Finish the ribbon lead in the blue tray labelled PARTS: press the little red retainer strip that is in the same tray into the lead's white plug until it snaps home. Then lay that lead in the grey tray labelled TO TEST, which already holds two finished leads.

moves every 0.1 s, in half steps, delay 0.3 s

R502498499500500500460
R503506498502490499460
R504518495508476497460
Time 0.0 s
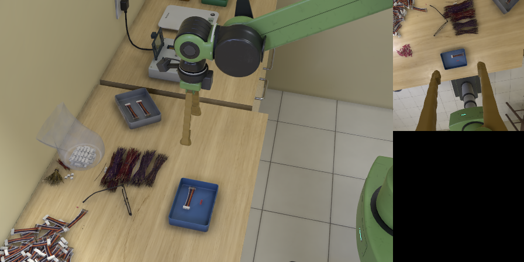C543 R506728495500600500522500597096e632599468

R502526492511466495460
R502526489510464493460
R503526491509464492460
R504526492509464492463
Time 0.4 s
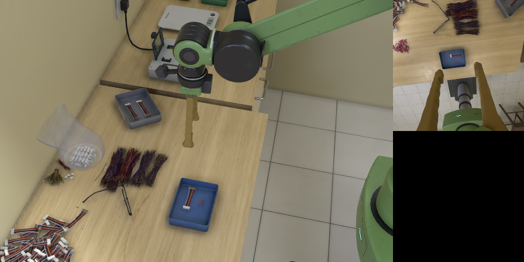C543 R506731494501600504511496599076e631599468

R502528492509464492500
R502528492509466492500
R505528489508464490500
R503528491508464490500
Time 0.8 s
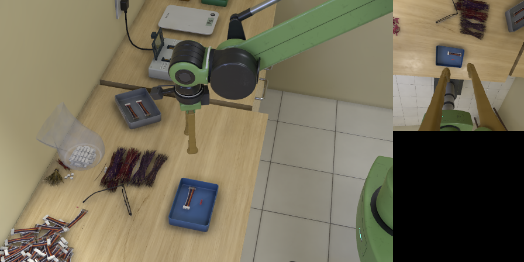C543 R506737492505599512483489598040e625600467

R503526493508466490500
R503526491507466488500
R503528491505464487500
R503528491507464486500
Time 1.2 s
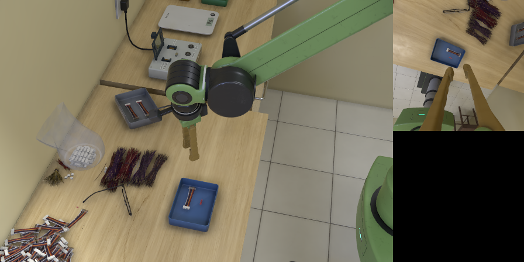C543 R506744491508598519457486589026e619602467

R502526492507466486500
R503526491507466486500
R503526491504466485500
R503528491504468485500
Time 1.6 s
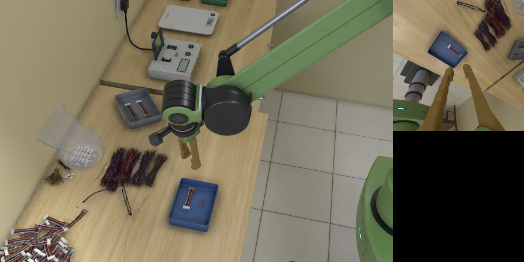C543 R507751489512595527434487574026e612604465

R502530492506468484500
R502532489506466484500
R502542492505466487500
R503558491508466490500
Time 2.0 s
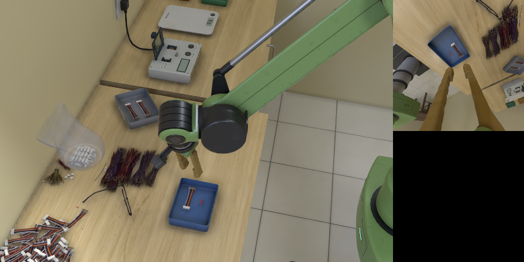C543 R507757487515593534417493555026e605607464

R503572491509464492500
R502580492510464493500
R501562494508474497500
R502528496
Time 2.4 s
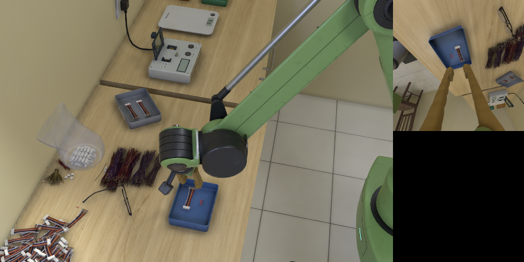C543 R507768485513589543405499531026e595611461

R503502498500498500500
R502496499
hold
hold
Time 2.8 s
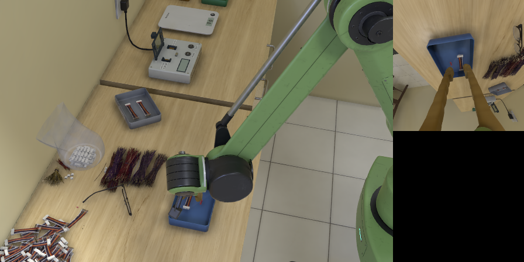C543 R507779484508587549401500516026e585617458

hold
hold
hold
R502496499
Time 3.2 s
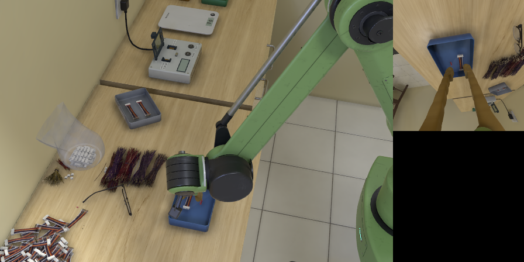C543 R507779484508587549401500516026e585617458

hold
hold
R502500499
R495516503500504500500
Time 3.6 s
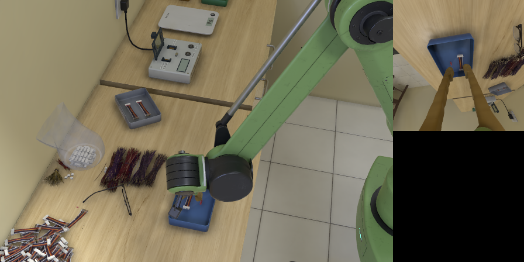C543 R507779484508587549401500516026e585617458

R490532507500510500500
R488534508500510500500
R496526505500506500500
R499522503
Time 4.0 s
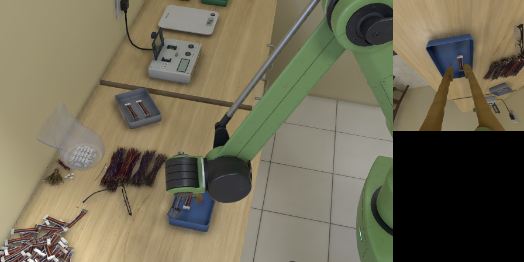C543 R507781484509587549402500518026e583618458

R500518500
hold
R502500499
hold
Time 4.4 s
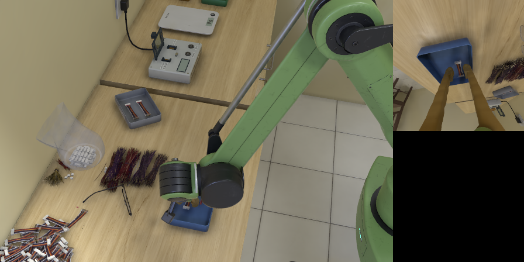C543 R505788486511587548402500522026e577623458

hold
R502500499
hold
R500502500
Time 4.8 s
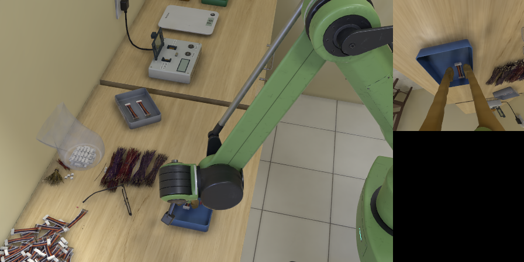C543 R505788485511587548402500522026e575624458

R500502500
R502504499
hold
R502502499
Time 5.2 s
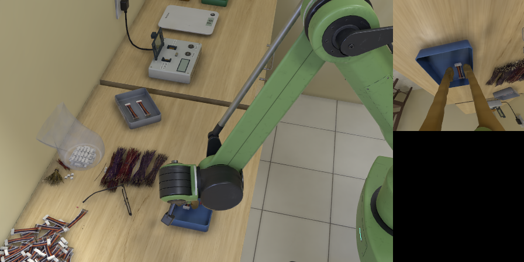C543 R505789485511587548402500522026e575624458

R500502500
R500504500
hold
R502502499
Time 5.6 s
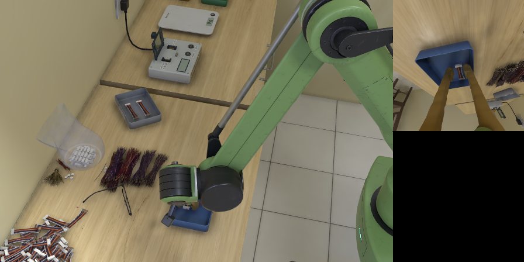C543 R505790485511587548402500522026e574625458

R502502499
R502504499
R502498499
hold
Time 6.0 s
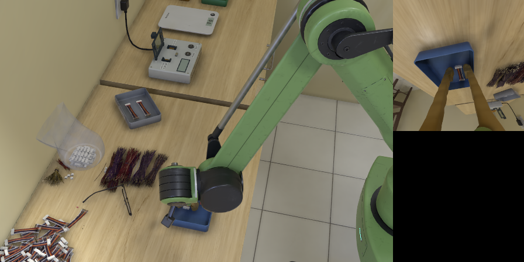C543 R505791485511587548402500522026e573625458

hold
hold
hold
hold
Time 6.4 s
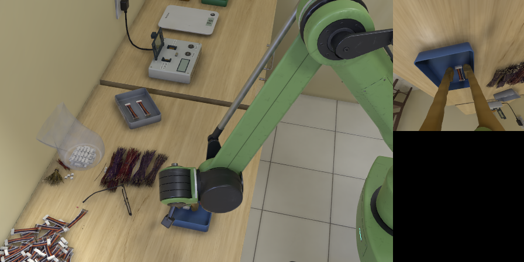C543 R505791485511587548402500522026e573625458

hold
R501498502
R501500502
R501502502
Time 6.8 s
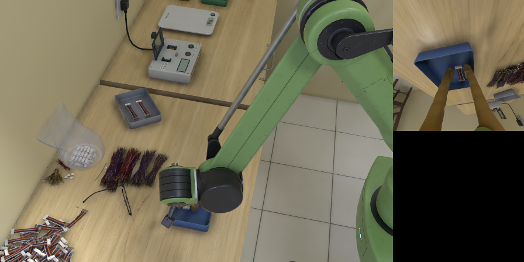C543 R505791485511587548402500522026e573625458

R502498499
hold
hold
hold
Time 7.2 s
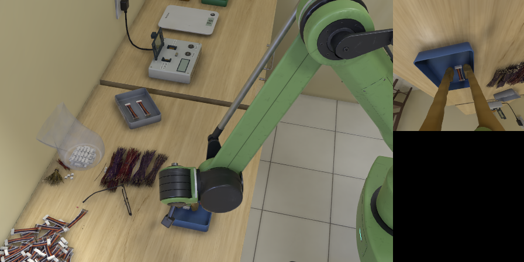C543 R505791485511587548402500522026e573625458

hold
hold
R502498499500500500488
hold
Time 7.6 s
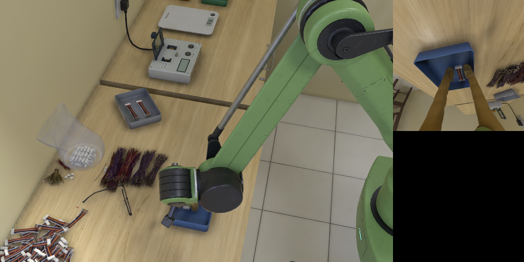C543 R505791485511587548402500522026e573625458

hold
hold
hold
hold
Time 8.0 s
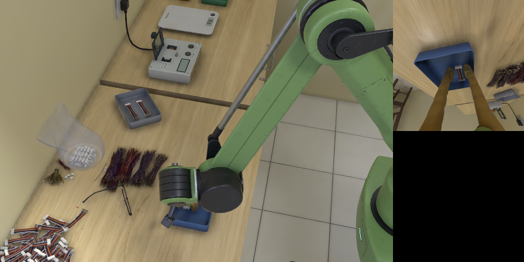C543 R505791485511587548402500522024e573625458

hold
R500498500500500500495
hold
hold
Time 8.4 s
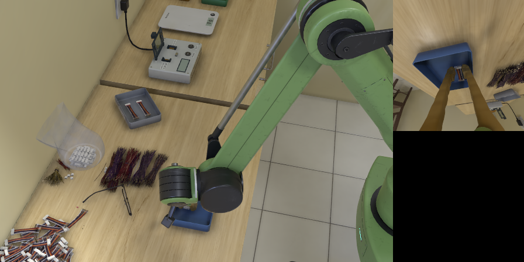C543 R505791485511587548402500522017e573625458

hold
hold
hold
hold
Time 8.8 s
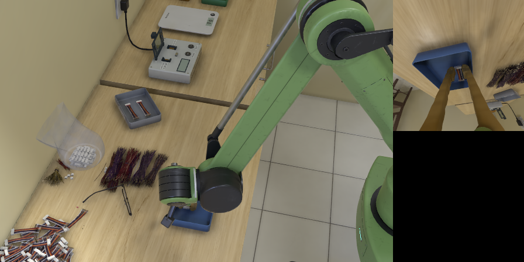C543 R505791485511587548402500522017e573625458

R503470501500512500500
R503444501501524502500
R504440502499532506500
R502456503497534509500
